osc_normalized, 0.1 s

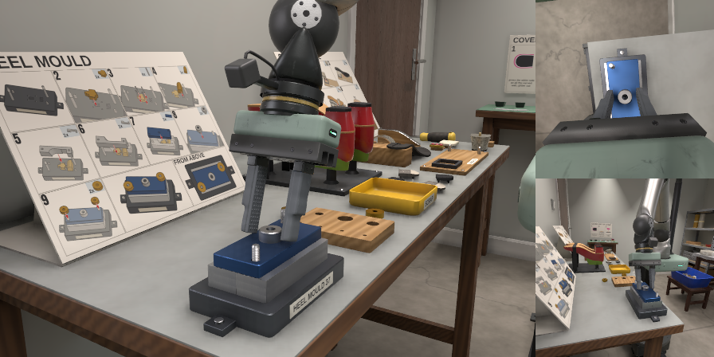R 482 -312 879, 32 0 -95, -1 -100 0, 40. Camera 919 -36 1060, -82 -52 -24, -54 84 -1

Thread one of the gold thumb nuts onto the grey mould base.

[-0.014, 0.000, 0.044, 0.000, -0.002, 0.043, 0.27]
